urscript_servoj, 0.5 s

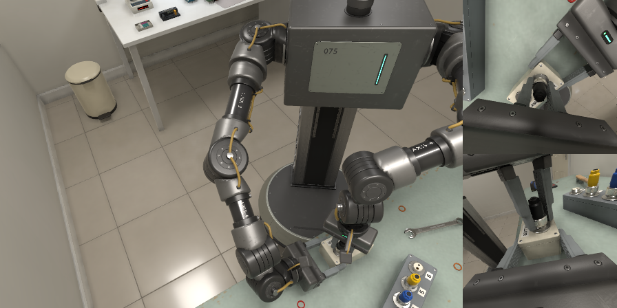R joints 76 12 -110 47 -34 79 -150, 543 -27 34, -52 81 -26, 84 54 0, 70. L joints 100 -5 -110 77 -72 14 144, 539 -8 70, 0 0 -100, -46 -89 0, 27. Torso joints 675. Base. Camera 911 -179 885, -62 -15 -77, -14 99 -8
servoj([1.3197, 0.2135, -1.9282, 0.8172, -0.5963, 1.3740, -2.6167]) # right
rq_move(94) # right
servoj([1.7466, -0.0813, -1.9200, 1.3364, -1.2567, 0.2518, 2.5153]) # left
rq_move(193) # left
set_torso([0.675])
set_base([0.000, 0.000, 0.0000])

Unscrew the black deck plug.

servoj([1.3147, 0.2109, -1.9296, 0.8130, -0.5940, 1.3726, -2.6179]) # right
rq_move(117) # right
servoj([1.7460, -0.0843, -1.9203, 1.3297, -1.2575, 0.2537, 2.5142]) # left
rq_move(167) # left
